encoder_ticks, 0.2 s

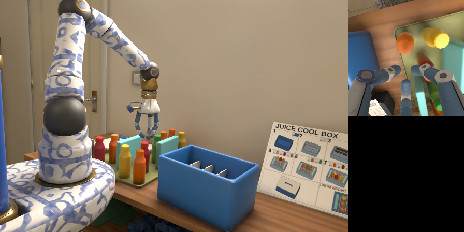R joints -54 27 -64 119 30 52 -75, 438 3 195, 0 -1 -100, 67 74 0, 22, tips 0 -19 147, 16 9 146, -17 10 147. Torso joints 585. Base. Camera -398 -620 493, 84 51 -20, 53 -85 6
1435,2352,1320,3405,2394,2643,1196,22,0,-19,147,16,9,146,-17,10,147,585,0,0,2048

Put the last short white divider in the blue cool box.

1350,2373,1310,3393,2422,2656,1329,22,0,-19,147,17,9,146,-17,10,147,585,0,0,2048
